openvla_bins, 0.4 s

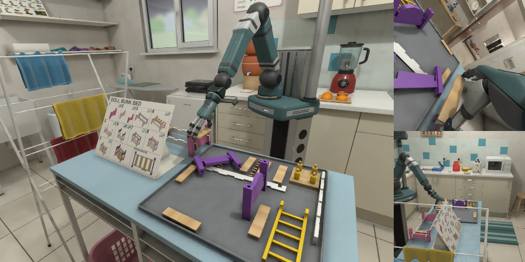R 20 6 855, -20 89 41, -54 25 -80, 96, tips 14 -19 118, 21 112 121, 4 127 116. Base. Camera 462, -4 -93 -37

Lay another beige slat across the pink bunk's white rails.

96 98 187 143 127 152 255 128 128 128 128 128 128 128 128 128 128 128 128
